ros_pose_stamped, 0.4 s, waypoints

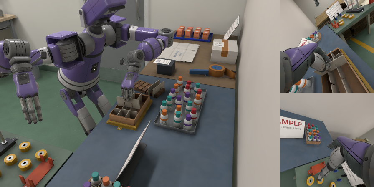R 330 -540 274, 0 0 -100, 86 -50 0, 96, tips 15 -12 123, 21 106 124, 4 106 125, -13 107 122. L 386 -106 103, 5 -6 -100, -29 95 -7, 0, tips 15 -39 124, 24 -52 125, 6 -53 125, -10 -43 56. Base. Camera 1017 -839 741, -51 68 -53, 81 59 -2
right_pose: {position: {x: 0.3300, y: -0.5398, z: 0.2735}, orientation: {x: 0.867, y: 0.499, z: -0.001, w: 0.002}}
right_gripper: {position: 0.0960}
right_thumb: {thumb_x: 0.0150, thumb_y: -0.0120, thumb_z: 0.1231}
right_index: {index_x: 0.0211, index_y: 0.1056, index_z: 0.1242}
right_middle: {middle_x: 0.0040, middle_y: 0.1063, middle_z: 0.1253}
right_ring: {ring_x: -0.0125, ring_y: 0.1067, ring_z: 0.1216}
left_pose: {position: {x: 0.3855, y: -0.1055, z: 0.1034}, orientation: {x: -0.148, y: 0.988, z: -0.032, w: 0.022}}
left_gripper: {position: 0.0000}
left_thumb: {thumb_x: 0.0148, thumb_y: -0.0393, thumb_z: 0.1241}
left_index: {index_x: 0.0242, index_y: -0.0520, index_z: 0.1253}
left_middle: {middle_x: 0.0060, middle_y: -0.0529, middle_z: 0.1248}
left_ring: {ring_x: -0.0102, ring_y: -0.0433, ring_z: 0.0560}
base: {forward: 0.0000, left: 0.0000, turn_left: 0.000}

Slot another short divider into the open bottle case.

left_pose: {position: {x: 0.3888, y: -0.1048, z: 0.1013}, orientation: {x: -0.153, y: 0.988, z: -0.036, w: 0.007}}
left_thumb: {thumb_x: 0.0165, thumb_y: -0.0514, thumb_z: 0.1197}
left_index: {index_x: 0.0224, index_y: -0.0458, index_z: 0.1229}
left_middle: {middle_x: 0.0054, middle_y: -0.0480, middle_z: 0.1227}
left_ring: {ring_x: -0.0102, ring_y: -0.0434, ring_z: 0.0560}
base: {forward: 0.0000, left: -0.0001, turn_left: 0.000}
